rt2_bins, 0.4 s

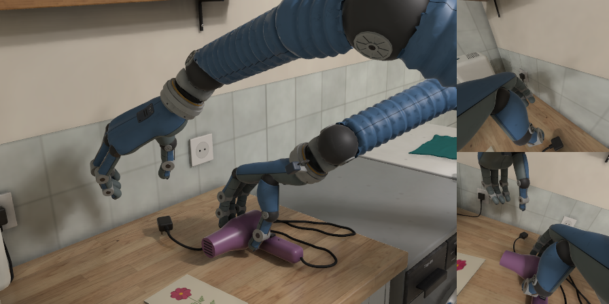R 816 359 963, 22 27 -94, 98 -6 21, 72, tips 27 23 198, 37 121 200, 7 121 199, -22 122 193. L 972 520 1110, 36 -19 -91, -47 -88 0, 85, tips 26 -20 198, 37 -130 200, 7 -131 200, -22 -131 194. Camera 60 1062 1493, 71 -63 -31, -68 -73 -5

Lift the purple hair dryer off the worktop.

0 123 91 176 128 128 128 160 128 128 128 128 128 128 128 128 128 128 128 128 128 128 128 128 128 128 113 128 128 128 128 128 128 128 128 128 128 128 128
